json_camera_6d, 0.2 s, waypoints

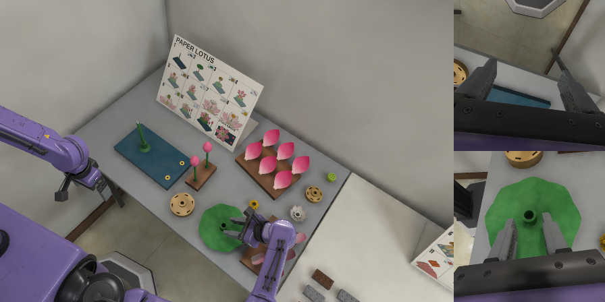R 15 257 1061, -70 6 71, 43 -76 49, 40. L -410 114 962, -7 52 85, -90 -41 18, 94. Base. Camera 1085, 7 -52 -85
{"right": {"position": [0.015, 0.257, 1.061], "rotation": [-0.566, -0.652, -0.504, 0.430, -0.756, 0.494], "gripper": 0.040}, "left": {"position": [-0.410, 0.114, 0.962], "rotation": [-0.437, 0.750, -0.496, -0.897, -0.406, 0.176], "gripper": 0.094}, "base": [0.000, 0.000, 0.000]}

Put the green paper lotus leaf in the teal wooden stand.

{"right": {"position": [0.015, 0.258, 1.064], "rotation": [-0.569, -0.652, -0.502, 0.432, -0.756, 0.492], "gripper": 0.040}, "left": {"position": [-0.410, 0.114, 0.962], "rotation": [-0.437, 0.750, -0.496, -0.897, -0.406, 0.176], "gripper": 0.094}, "base": [0.000, 0.000, 0.000]}
